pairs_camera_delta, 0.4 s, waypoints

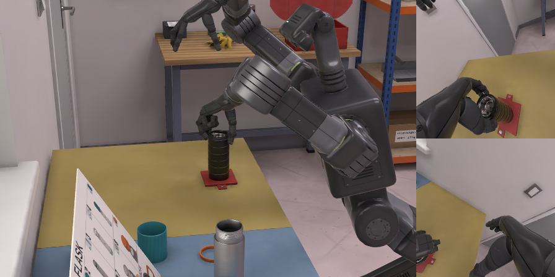R -31 -253 1796, 0 92 38, -100 1 0, 96, tips 15 -12 123, 21 106 124, 4 106 125, -13 107 122, -28 104 102. L 28 -5 1766, 0 92 38, 83 21 -51, 57, tips 15 -9 124, 24 -80 125, 6 -81 126, -10 -43 56, -22 -42 51. Base. Camera 794, 0 -93 -38

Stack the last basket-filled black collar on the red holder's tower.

R: position x=+0 y=+0 z=+0 rotation rx=+0.1 ry=+0.0 rz=+0.0 | L: position x=+1 y=-30 z=-13 grip=+24 thumb thumb_x=+0 thumb_y=+10 thumb_z=+0 index index_x=+0 index_y=-14 index_z=+0 middle middle_x=+0 middle_y=-14 middle_z=+0 ring ring_x=+0 ring_y=+2 ring_z=+6 little little_x=+1 little_y=+2 little_z=+5 | base forward=+0 left=+0 turn_left=+0.0
